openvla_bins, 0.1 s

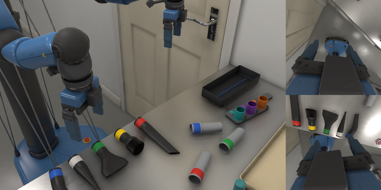R -143 71 717, 2 78 63, -41 58 -70, 94. L 114 -218 1066, 2 78 63, -41 58 -70, 94. Base. Camera 672, -2 -78 -62

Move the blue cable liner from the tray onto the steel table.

128 128 128 128 128 128 255 128 128 128 128 128 128 255 130 128 128
